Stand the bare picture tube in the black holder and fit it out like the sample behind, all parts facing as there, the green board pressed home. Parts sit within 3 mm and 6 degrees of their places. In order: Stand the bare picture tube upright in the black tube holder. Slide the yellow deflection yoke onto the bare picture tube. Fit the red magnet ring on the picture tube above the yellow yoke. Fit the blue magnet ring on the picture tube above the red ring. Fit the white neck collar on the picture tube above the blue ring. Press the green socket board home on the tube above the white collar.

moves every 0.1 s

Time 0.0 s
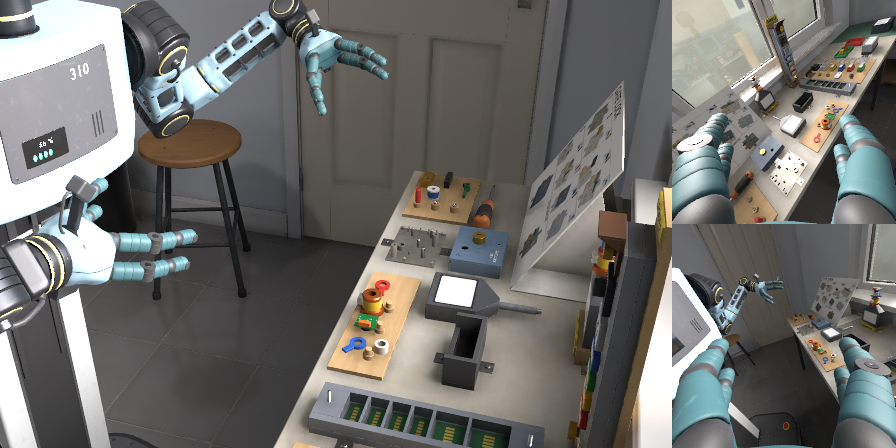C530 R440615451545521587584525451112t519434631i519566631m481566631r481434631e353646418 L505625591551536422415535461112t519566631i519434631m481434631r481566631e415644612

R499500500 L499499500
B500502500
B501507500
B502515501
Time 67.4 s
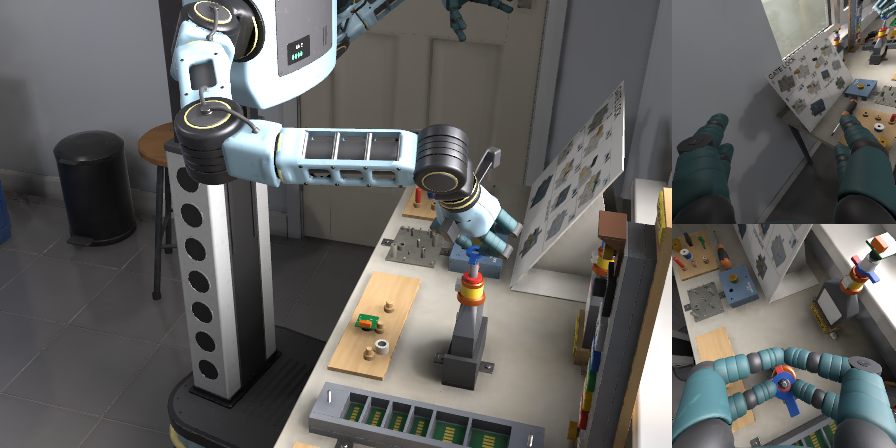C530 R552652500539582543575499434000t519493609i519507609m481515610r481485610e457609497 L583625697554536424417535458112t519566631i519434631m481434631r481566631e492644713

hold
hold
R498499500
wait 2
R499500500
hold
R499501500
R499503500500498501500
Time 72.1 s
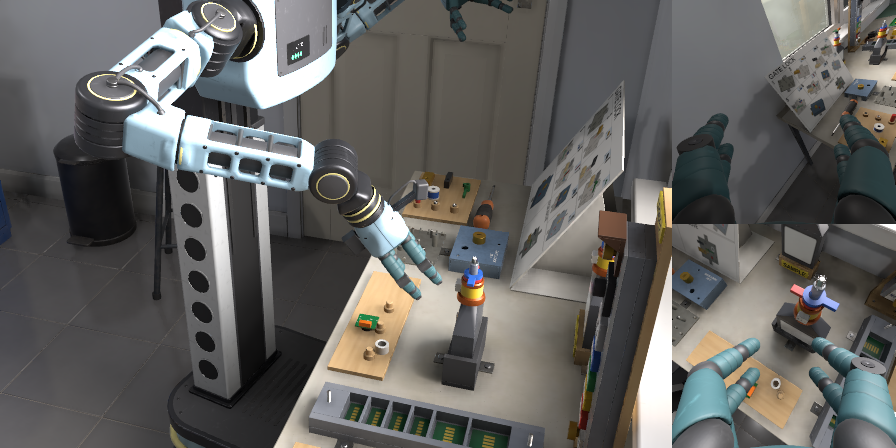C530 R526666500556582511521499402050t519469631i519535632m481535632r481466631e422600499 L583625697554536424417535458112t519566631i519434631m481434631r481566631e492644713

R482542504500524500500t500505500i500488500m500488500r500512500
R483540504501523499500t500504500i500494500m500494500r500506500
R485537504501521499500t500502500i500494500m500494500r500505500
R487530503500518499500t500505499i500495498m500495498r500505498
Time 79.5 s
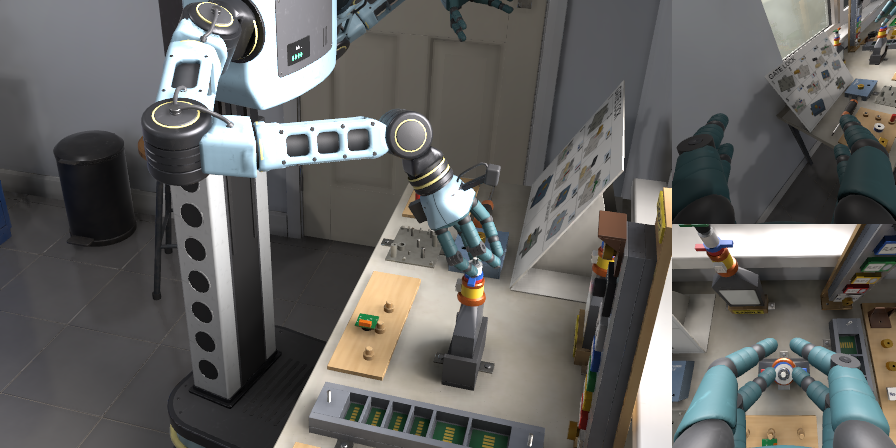C530 R551656494554582483469500405012t519486631i519514631m481515632r481484632e445609496 L583625697554536424417535458112t519566631i519434631m481434631r481566631e492644713

hold
Rr500522490
Rt500498501i500503500m500501500r500499500
Rt500487504i500515504m500511503r500489503
Rt500469505i500527504m500532504r500468504
Rt500456501i500541502m500538502r500463502
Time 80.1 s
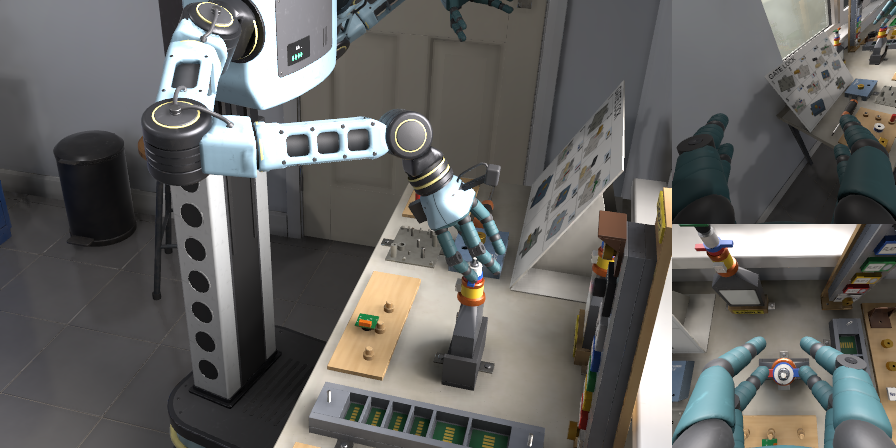C530 R551655495554582483469500405048t519466636i519530635m481532636r481468636e445609496 L583625697554536424417535458112t519566631i519434631m481434631r481566631e492644713

Rt500463497i500534499m500534499r500466499
Ri500524497m500522496r500478496
Rt500489497i500517496m500517496r500483496
Ri500511497m500511497
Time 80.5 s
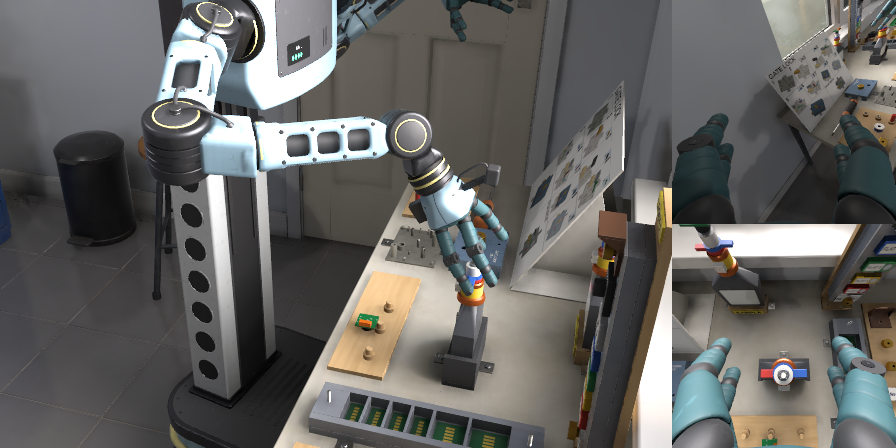C530 R551655495554582483469500405109t519436632i519561633m481561633r481439633e445609496 L583625697554536424417535458112t519566631i519434631m481434631r481566631e492644713

Rr500493498
R498497501
R496494501
R493488502
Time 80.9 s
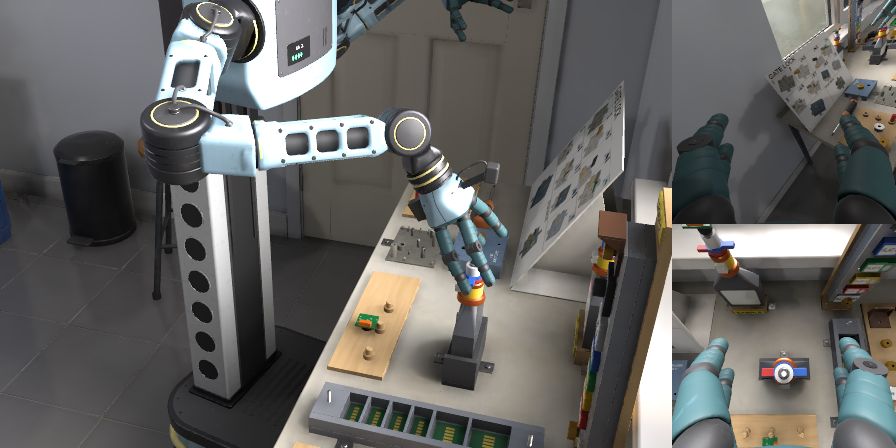C530 R550654495554582483469500405112t519434631i519566632m481565631r481434631e445608496 L583625697554536424417535458112t519566631i519434631m481434631r481566631e492644713

R489482503499498501500
R485479506500495502500t500512500i500488500m500489500r500512500
R481479509500490503500
R477483511501486505500t500510499m500489499r500511499
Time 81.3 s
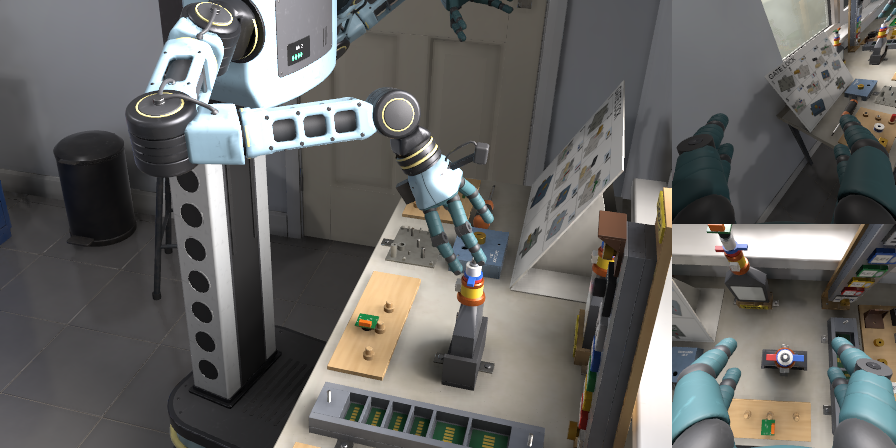C530 R545648497553583486476499403096t519444632i519556632m481557632r481444632e441606495 L583625697554536424417535458112t519566631i519434631m481434631r481566631e492644713

R474489513501482507500t500509499i500491499m500490499r500510499
R472493514501479508500t500510499i500490499m500490499r500511499
R472495515501478509500t500512495i500490498m500488495r500512495
R473499515501478509500t500513488i500489491m500488489r500513488
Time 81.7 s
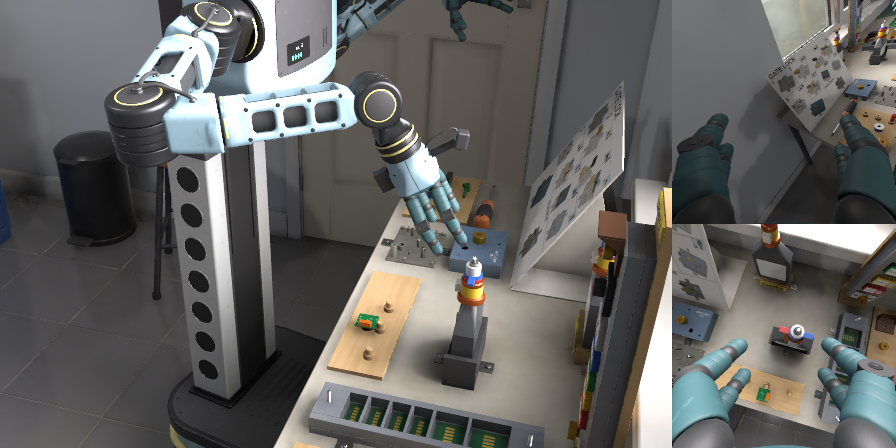C530 R536645502547588499500499400072t519457629i519545631m481544629r481456629e435602496 L583625697554536424417535458112t519566631i519434631m481434631r481566631e493644713

R475504514500478509500t500517482i500486485m500482482r500518482
R479511513499477509500t500514485i500484483m500485484
R481519511499477509500t500510489i500487486m500488488r500511488
R484524510498478509500t500507494i500491490m500491492r500509493
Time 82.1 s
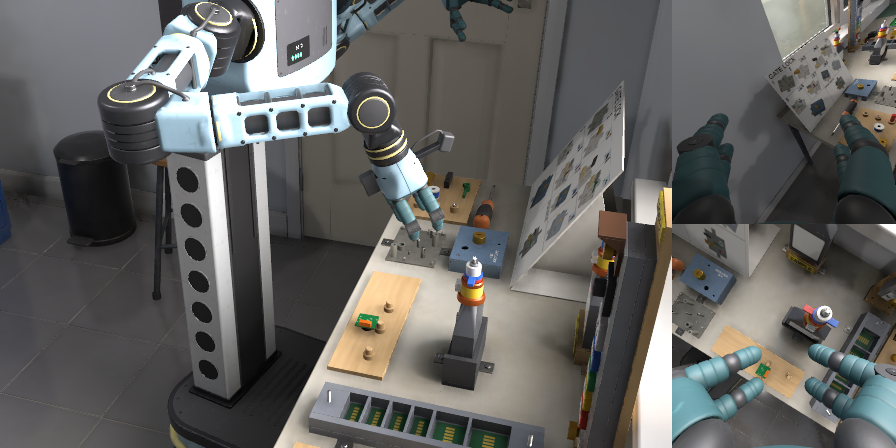C530 R528650507536593509527499404039t519474611i519528614m481527612r481472612e432602496 L583625697554536424417535458112t519566631i519434631m481434631r481566631e493644713

R485528510498478508500t500502497i500493494m500498497r500503497
R485529510497478508500t500503499i500498497m500498498r500502498
R484529510496478508500i500497499m500498499r500502499
R484529510496478507500t500502499i500499499m500498499r500501499
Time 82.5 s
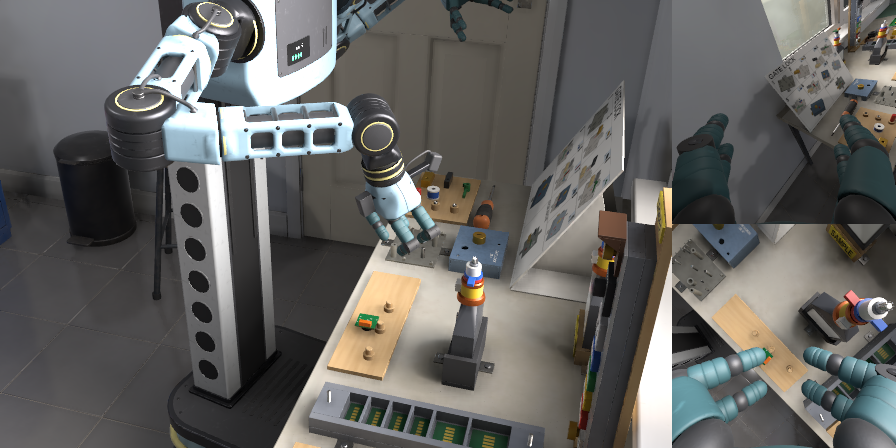C530 R523660510524596514552499414031t519477609i519524610m481524609r481476610e434604496 L583625697554536424417535458112t519566631i519434631m481434631r481566631e492644713

R485529510495478507500t500503498i500497498m500496498r500503498
R485529509495478507500t500501500i500499500m500499500r500501500
R485529509494478506500t500500501i500499500r500501500
R486529509494479506500t500499501
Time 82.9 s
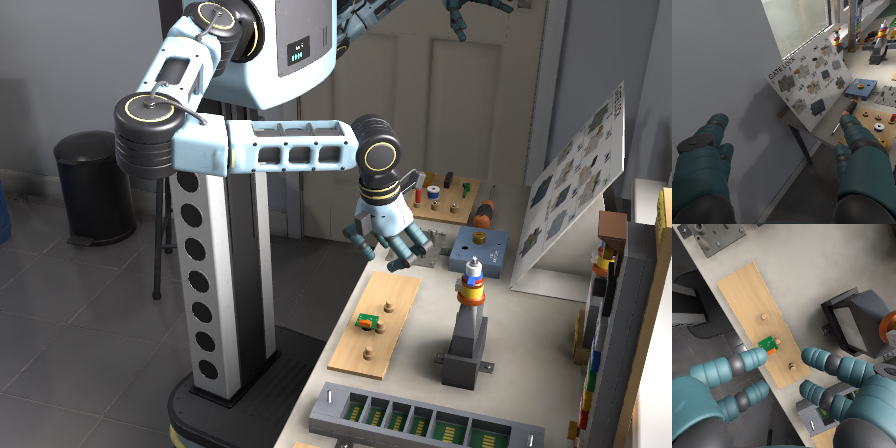C530 R518670514513598513573499431028t519478609i519523609m481523609r481477609e436607496 L583625697554536424417535458112t519566631i519434631m481434631r481566631e492644713

R486531508493479505500
R487531507493478505500
R487531508493478504500
R488529507493479504500e508507501
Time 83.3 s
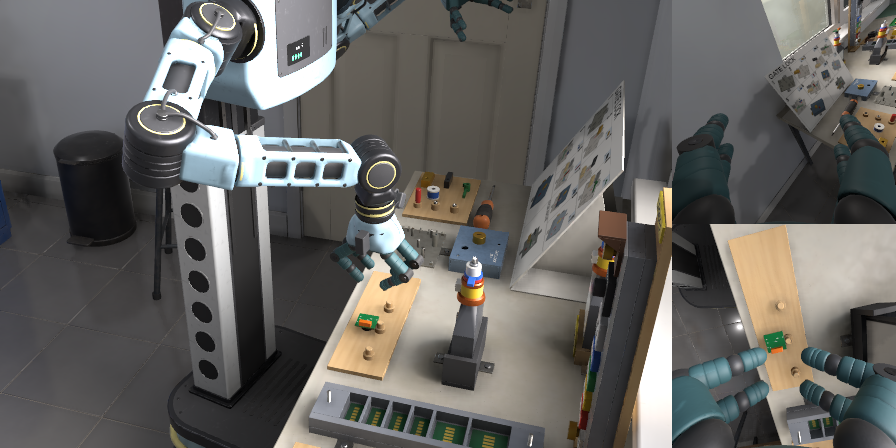C530 R513682516504600507588499453029t519478609i519523609m481523609r481477609e438610497 L583625697554536424417535458112t519566631i519434631m481434631r481566631e492644713

R489527507493481503500
R491522505495485503500
R493516504496489502500
R495509502
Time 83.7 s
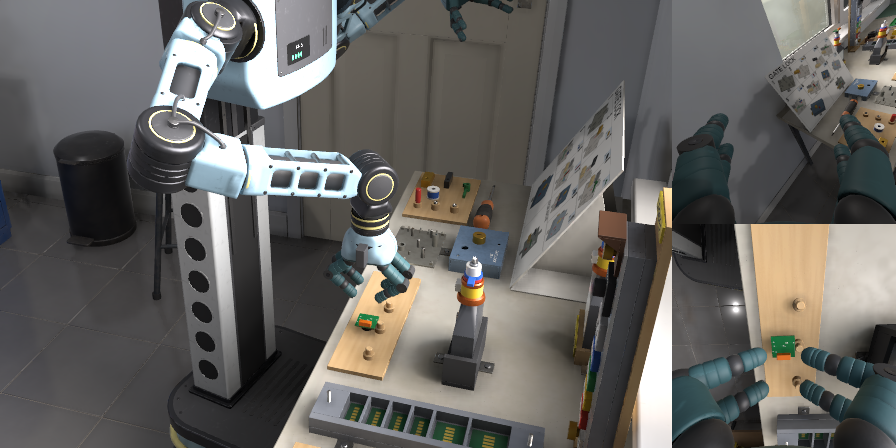C530 R511689518500600501595500469029t519478609i519523609m481523609r481477609e440612497 L583625697554536424417535458112t519566631i519434631m481434631r481566631e492644713

R497504501499497501500
hold
hold
hold
R500504501
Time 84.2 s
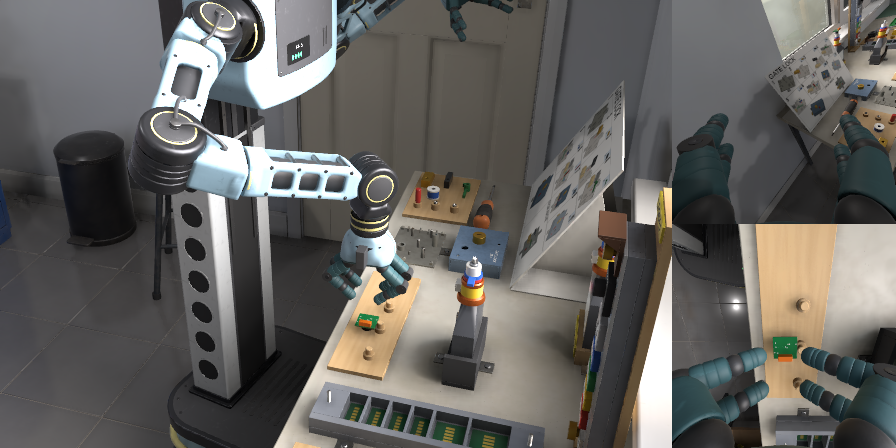C530 R510690518499600501596501470029t519478609i519523609m481523609r481477609e440613497 L583625697554536424417535458112t519566631i519434631m481434631r481566631e492644713

R500510501499500499500
R500517501
R500522501
R500523501
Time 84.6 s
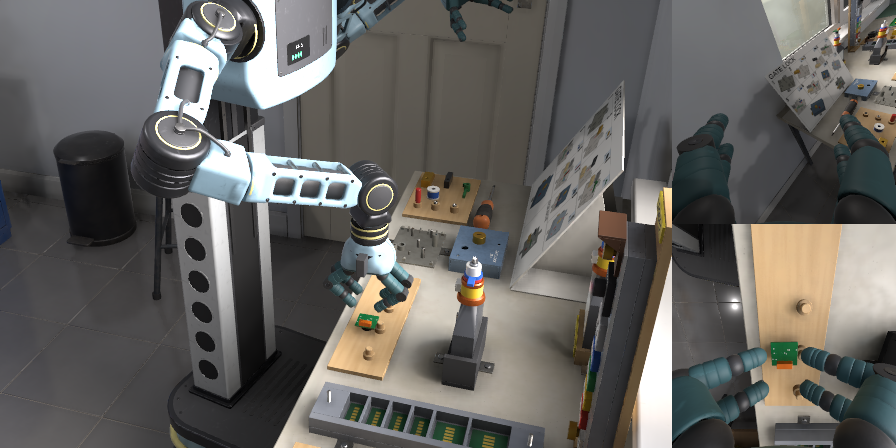C530 R511695518500600500596500471029t519478609i519523609m481523609r481477609e442615497 L583625697554536424417535458112t519566631i519434631m481434631r481566631e492644713

R499520501
R499514501
R499509500
R499504500
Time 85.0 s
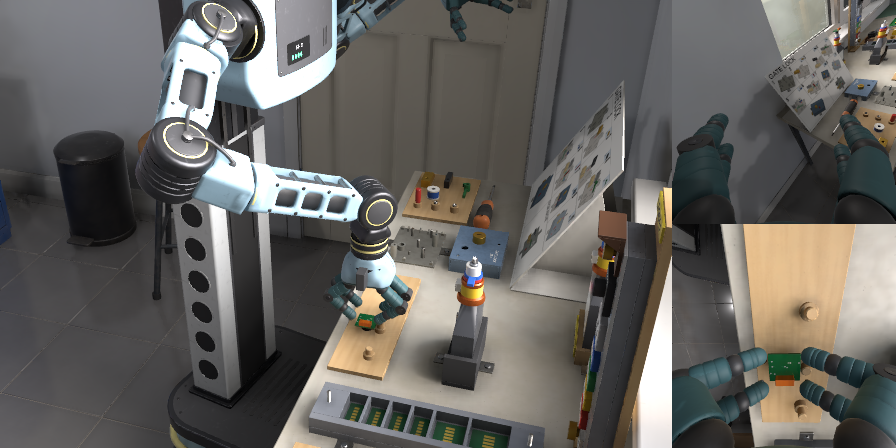C530 R511701518500600500596500470029t519478609i519523609m481523609r481477609e443617498 L583625697554536424417535458112t519566631i519434631m481434631r481566631e492644713

hold
R499500500
Rt500505500i500495500m500495500r500505500
hold
